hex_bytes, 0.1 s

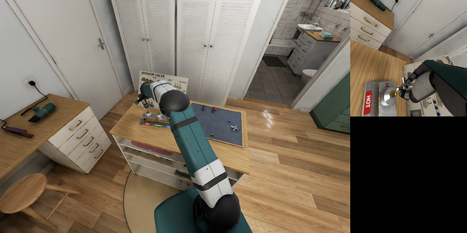R -220 621 734, 8 99 7, -58 -1 81, 10, tips 15 29 125, 15 64 125, 7 44 66. Base. Head -16 46. Camera 775, 0 71 71, 100 0 0

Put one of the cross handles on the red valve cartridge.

7E580E800800800800FFF800800800800800800800800800800800800800800
